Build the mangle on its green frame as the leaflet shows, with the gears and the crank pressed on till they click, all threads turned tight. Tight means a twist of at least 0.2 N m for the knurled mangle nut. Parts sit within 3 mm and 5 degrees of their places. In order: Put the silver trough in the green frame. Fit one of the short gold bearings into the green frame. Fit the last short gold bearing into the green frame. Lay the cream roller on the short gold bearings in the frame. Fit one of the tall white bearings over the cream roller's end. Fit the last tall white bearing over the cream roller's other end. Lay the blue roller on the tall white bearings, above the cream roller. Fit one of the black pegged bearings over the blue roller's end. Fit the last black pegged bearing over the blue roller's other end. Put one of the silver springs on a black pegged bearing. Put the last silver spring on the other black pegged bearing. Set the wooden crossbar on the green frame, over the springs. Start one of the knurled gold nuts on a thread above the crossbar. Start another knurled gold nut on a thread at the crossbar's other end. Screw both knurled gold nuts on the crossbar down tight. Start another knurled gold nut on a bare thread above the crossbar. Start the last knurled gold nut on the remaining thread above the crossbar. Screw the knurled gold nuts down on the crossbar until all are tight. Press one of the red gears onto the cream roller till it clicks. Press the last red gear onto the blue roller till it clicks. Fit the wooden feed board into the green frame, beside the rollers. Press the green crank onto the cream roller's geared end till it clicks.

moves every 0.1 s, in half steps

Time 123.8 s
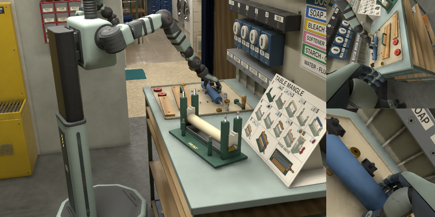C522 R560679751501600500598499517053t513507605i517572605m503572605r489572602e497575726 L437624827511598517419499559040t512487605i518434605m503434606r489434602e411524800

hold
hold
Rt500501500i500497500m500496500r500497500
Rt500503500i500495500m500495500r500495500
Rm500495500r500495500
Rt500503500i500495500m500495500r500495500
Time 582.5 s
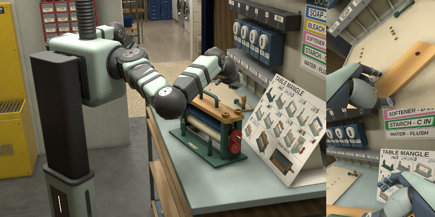C522 R555615595467559574594518528057t512504604i520574605m505574605r492534555e501597504 L502682733509599488416501446025t512481604i518417606m505470561r490421602e442583695

L497500499499500498500
hold
hold
Lt501493500i500497499r499505500
Lt500492500i501498499r499507500
Lt499492500i501498499
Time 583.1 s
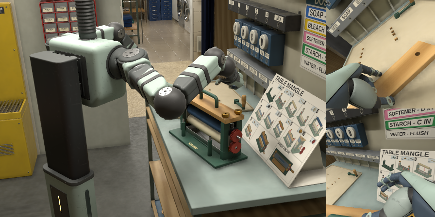C522 R555615595467559574594518528057t512504604i520574605m505574605r492534555e501597504 L502682733509599488416501446024t512480605i518416606m505470561r490421602e442583696

Li501497499
Li500497499
hold
Li500497499
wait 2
L498500501
L498498501
L497496499
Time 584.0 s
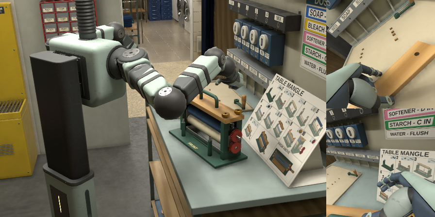C522 R555615595467559574594518528057t512504604i520574605m505574605r492534555e501597504 L502681733509599488416501446024t511479606i518416606m505470561r489421602e442583696

L497496499
L497494499
hold
L497498499
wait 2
Lt501494499i500497499
Lt502494499i500498499
hold
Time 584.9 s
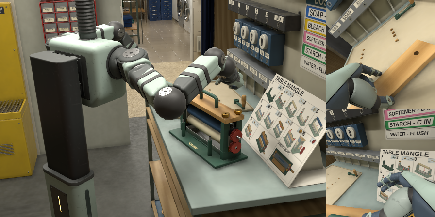C522 R555615595467559574594518528057t512504604i520574605m505574605r492534555e501597504 L502680733509599488416501446024t511479606i518415606m505470561r489421602e442581695

hold
Li500497499
Lt500494499
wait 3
L498494501
L498488501
L497482499
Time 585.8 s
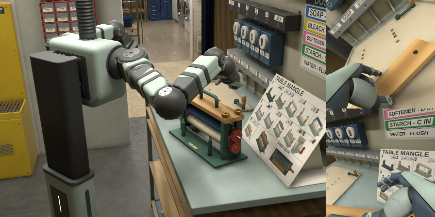C522 R555615595467559574594518528057t512504604i520574605m505574605r492534555e501597504 L502679733509599488416501446024t512479606i518415606m505470561r489421602e442580695

L497478499
L498470501
L497470499
L497480499
hold
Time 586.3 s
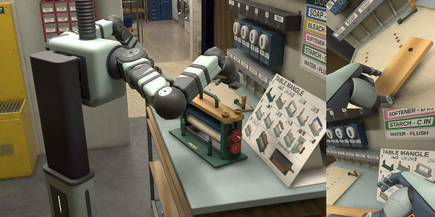C522 R555615595467559574594518528057t512504604i520574605m505574605r492534555e501597504 L502673733509599488416501446024t512479606i518415606m505470561r489423602e441575694

L498500501
Lt499495499
L498502501t498495499
L496512499499500496500
L494526500496500493500t497495499
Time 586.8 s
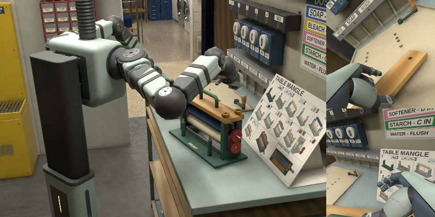C522 R555615595467559574594518528057t512504604i520574605m505574605r492534555e501597504 L502674733510599487416502446023t512478606i518415605m505470561r489423602e441576695

L494532502495500491500
L494530502498500492500
L496524501498500494500
L497518499
L497512497500500500500
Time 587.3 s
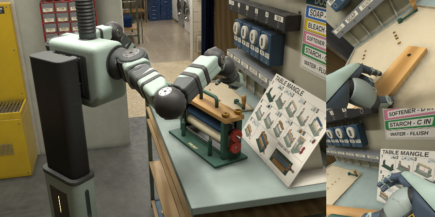C522 R555615595467559574594518528057t512504604i520574605m505574605r492534555e501597504 L501680733516598485416505446023t511478605i518414605m505470561r488423602e439583698

hold
hold
hold
Lt502508500i500496499r500495500
Lt506515500r500493499
Lt506515500i500495498r500493499
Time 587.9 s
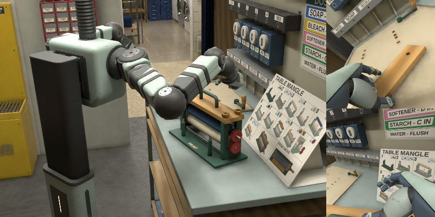C522 R555615595467559574594518528057t512504604i520574605m505574605r492534555e501597504 L501681733515598485416505446031t512484606i518412604m505470561r489419602e439583698

Lt503515499r500496500
Lt498509498r501499501
Lt497504499r501501501
Lt497500500i500501501
Lt499498500
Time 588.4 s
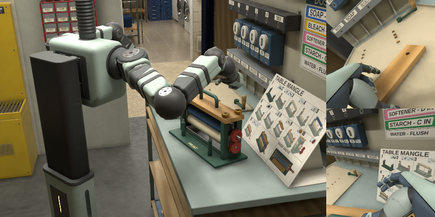C522 R555615595467559574594518528057t512504604i520574605m505574605r492534555e501597504 L501681733515598485416505446046t513497604i518408603m505470561r489416602e439583698

Li499500500
Li500499500
Li500498499
hold
L498500501500498500500
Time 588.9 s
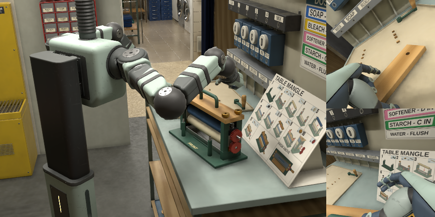C522 R555615595467559574594518528057t512504604i520574605m505574605r492534555e501597504 L501681733515598485416505446043t513495604i518409603m505470561r489416602e439583698

L501500502502492506500i500501500
L506500505502484512500i500502501
L508498504502480514500i500502501
L506498506502480514500
L506498506502480514500i500498499
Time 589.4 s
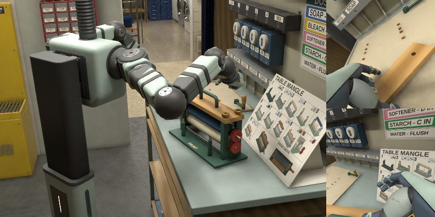C522 R555615595467559574594518528057t512504604i520574605m505574605r492534555e501597504 L503681734507599488424498435042t513495604i518411604m505470561r489416602e443581694

L506498505502482512500i500498499
L501500504502488508500
Li500501500
Li500502501
L497500499i500502501
